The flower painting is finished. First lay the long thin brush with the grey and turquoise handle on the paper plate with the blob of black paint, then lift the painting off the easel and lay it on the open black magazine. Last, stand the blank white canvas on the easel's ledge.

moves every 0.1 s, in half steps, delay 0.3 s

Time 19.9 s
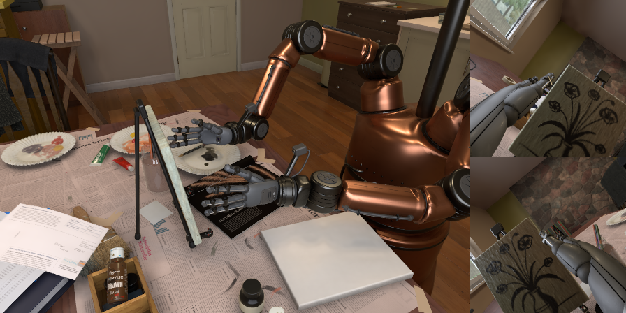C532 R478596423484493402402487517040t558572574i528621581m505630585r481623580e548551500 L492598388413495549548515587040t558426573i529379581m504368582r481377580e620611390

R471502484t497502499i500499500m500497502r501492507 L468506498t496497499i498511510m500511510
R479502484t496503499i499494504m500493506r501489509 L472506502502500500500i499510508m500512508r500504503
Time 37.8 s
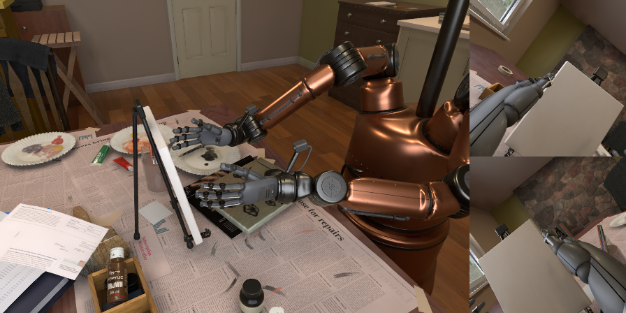C532 R480595423485491402403484516029t558574573i527613588m505618597r482613591e571560465 L493596389418497557557506582030t557426572i528387588m505381596r482388591e621608388

R534484527e518474497 L539484509498502500500
R521488516 L526490506
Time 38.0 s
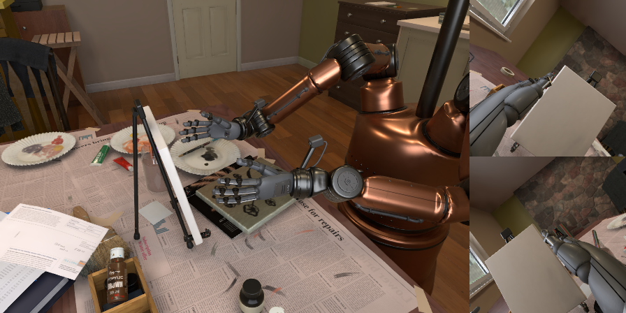C532 R486593427485491402403484516030t558574573i527613588m505621594r482614589e575556463 L501593390418497557557506582031t557426572i528387588m505379594r482386589e629611384

R510496507 L512496503
L504498502
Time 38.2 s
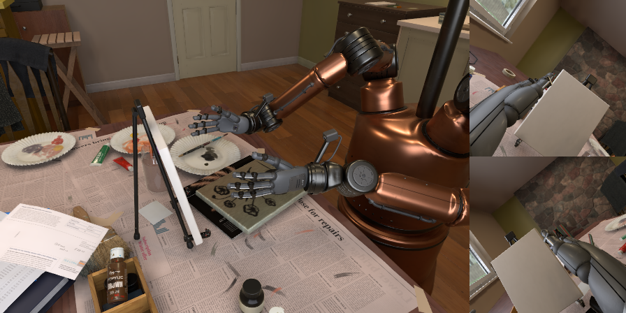C532 R490591430485491402403484516031t558574573i527613588m504622593r482614589e578552463 L506592391418497557557506582031t557426572i528387588m505379594r482386589e635611382

hold
R500498500
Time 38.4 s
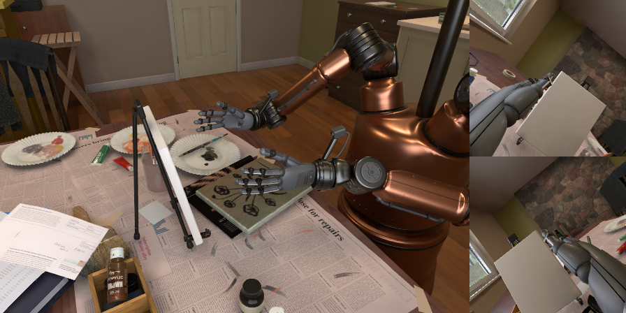C532 R494590433485491402403484516031t558574573i527613588m505622593r482614589e580550463 L511590392418497557557506582031t557426572i528387588m505379594r482386589e637611381

hold
L500500500
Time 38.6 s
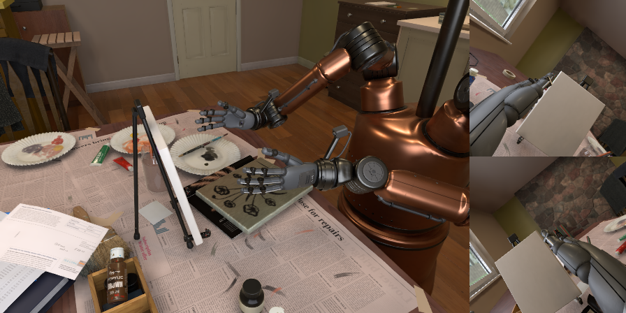C532 R494590433485491401403484516031t558574573i527613588m505622593r482614589e580550463 L511590392418497557557506582031t557426572i528387588m505379594r482386589e638611381

hold
hold
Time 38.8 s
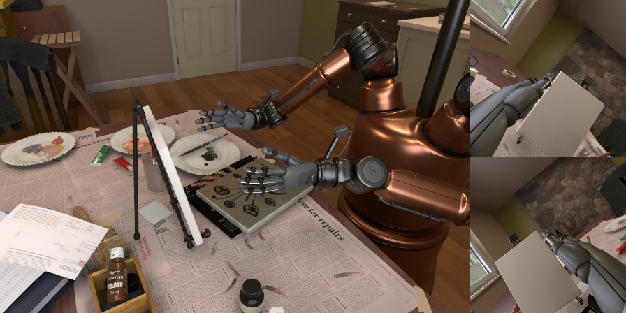C532 R494589433485491401403484516031t558574573i527613588m505622593r482614589e580550463 L511590392418497557557506582031t557426572i528387588m505379594r482386589e638611381

hold
hold
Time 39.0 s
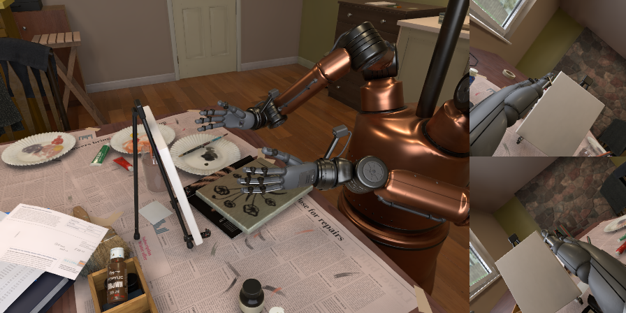C532 R494589433485491401403484516031t558574573i527613588m505622593r482614589e580550463 L511590392418497558557506582031t557426572i528387588m505379594r482386589e638611381

hold
hold
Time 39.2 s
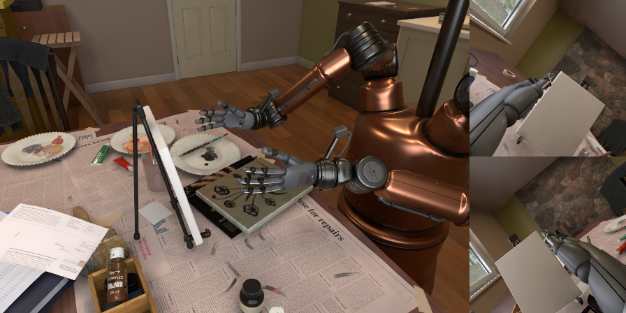C532 R494589433485491401403484516031t558574573i527613588m505622593r482614589e580550463 L511590392418497558557506582031t557426572i528387588m505379594r482386589e638611381

done
